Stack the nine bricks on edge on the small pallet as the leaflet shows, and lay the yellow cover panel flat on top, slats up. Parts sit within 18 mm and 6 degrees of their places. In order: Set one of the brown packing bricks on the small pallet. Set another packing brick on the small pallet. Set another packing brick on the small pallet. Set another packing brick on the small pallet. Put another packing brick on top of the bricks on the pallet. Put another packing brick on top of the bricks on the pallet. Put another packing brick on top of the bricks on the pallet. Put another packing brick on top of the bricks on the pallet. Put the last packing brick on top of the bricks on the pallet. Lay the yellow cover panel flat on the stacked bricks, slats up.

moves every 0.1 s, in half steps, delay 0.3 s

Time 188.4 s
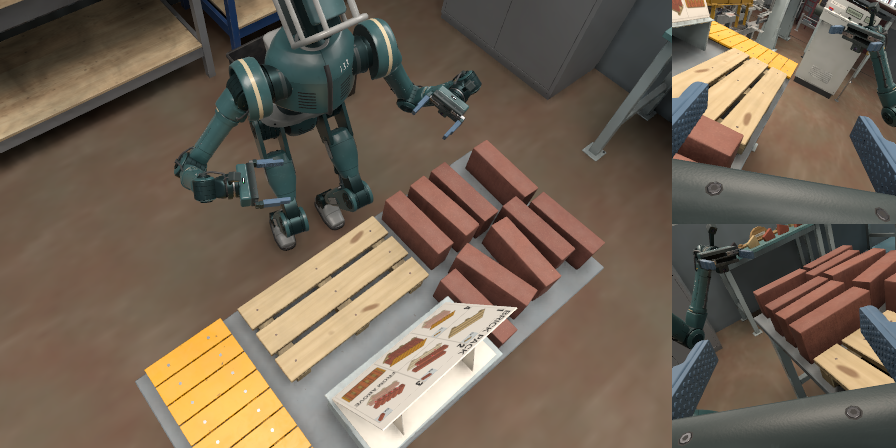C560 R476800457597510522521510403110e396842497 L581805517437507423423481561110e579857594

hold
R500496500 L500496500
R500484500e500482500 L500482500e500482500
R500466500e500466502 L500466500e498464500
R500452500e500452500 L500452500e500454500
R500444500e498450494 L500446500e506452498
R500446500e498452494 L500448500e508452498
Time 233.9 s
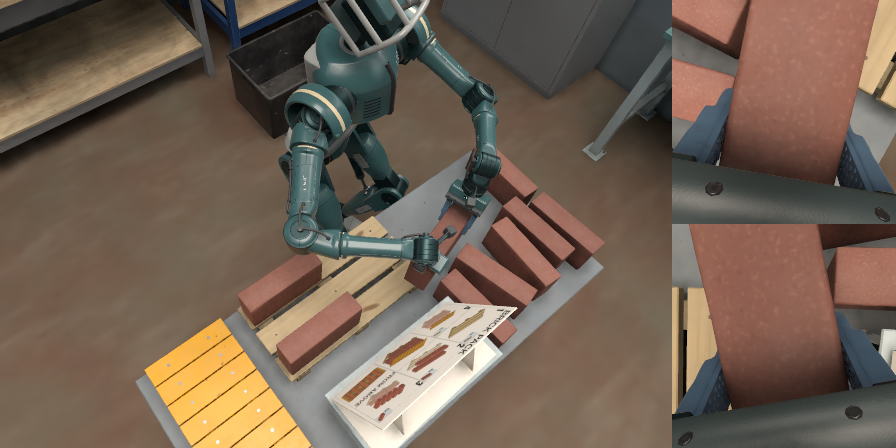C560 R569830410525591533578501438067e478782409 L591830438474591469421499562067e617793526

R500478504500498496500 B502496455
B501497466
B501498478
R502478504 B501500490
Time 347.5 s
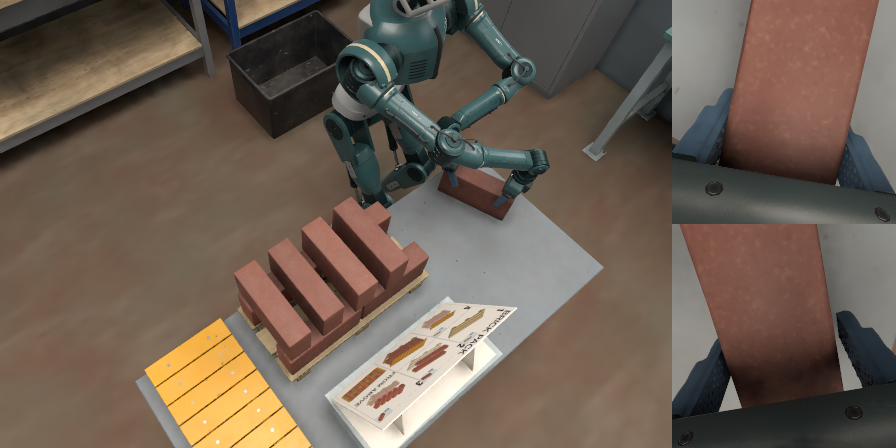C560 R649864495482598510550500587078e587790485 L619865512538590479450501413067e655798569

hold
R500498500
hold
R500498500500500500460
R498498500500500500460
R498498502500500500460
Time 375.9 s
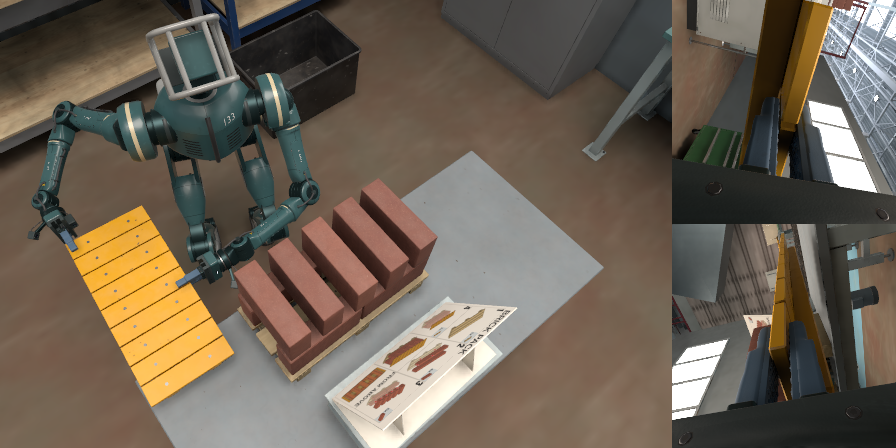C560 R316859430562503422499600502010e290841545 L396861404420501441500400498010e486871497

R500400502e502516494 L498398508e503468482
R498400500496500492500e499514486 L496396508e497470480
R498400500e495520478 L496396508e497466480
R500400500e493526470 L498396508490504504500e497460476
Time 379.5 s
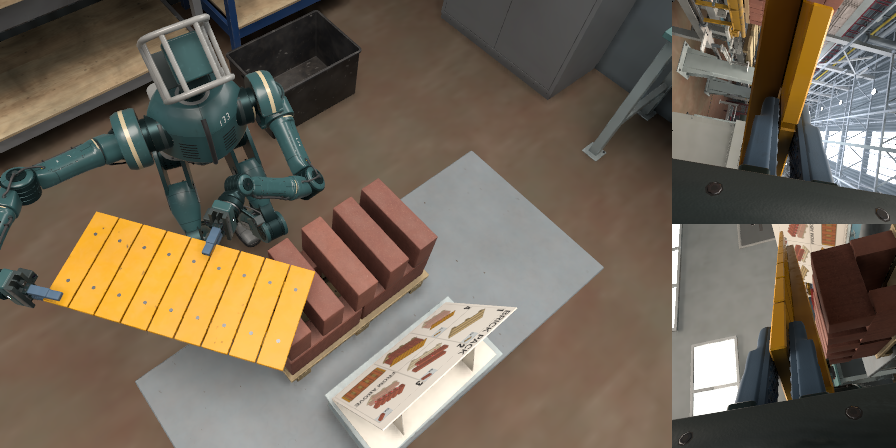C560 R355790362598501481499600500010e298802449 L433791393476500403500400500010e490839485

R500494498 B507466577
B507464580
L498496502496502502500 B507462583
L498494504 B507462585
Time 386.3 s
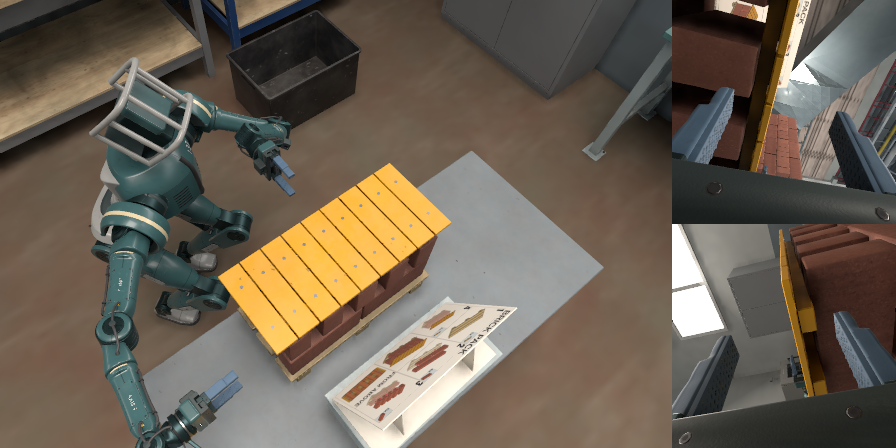C560 R457801323573501568500600498074e381811350 L481801455564500423501400501075e460855548

hold
hold
hold
hold
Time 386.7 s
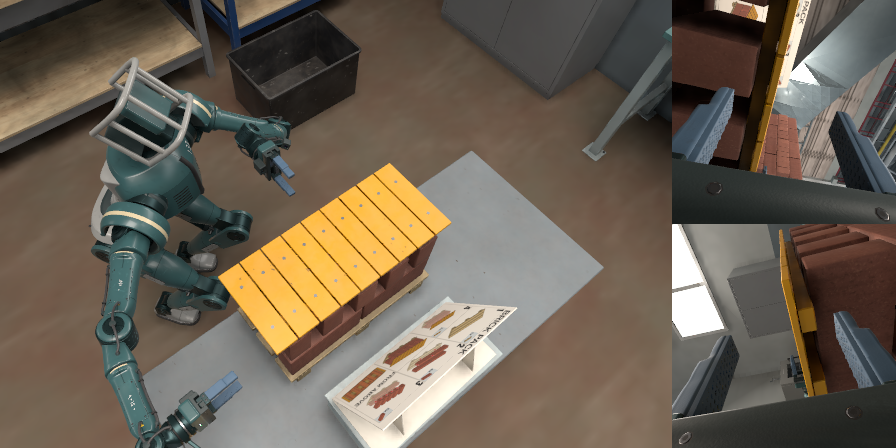C560 R457801322573501568500600498074e381811350 L481801455564500423501400500075e460855548

hold
hold
hold
hold
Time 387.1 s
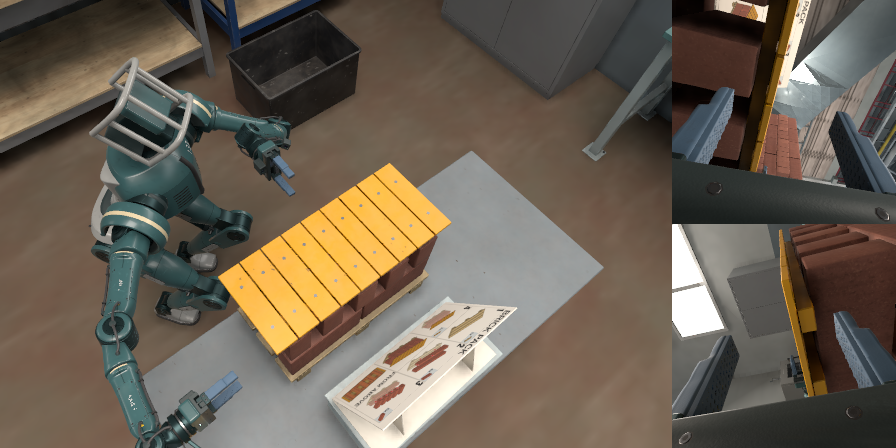C560 R457801323573501568500600498074e381811350 L481801455564500423501400500075e460855548

done
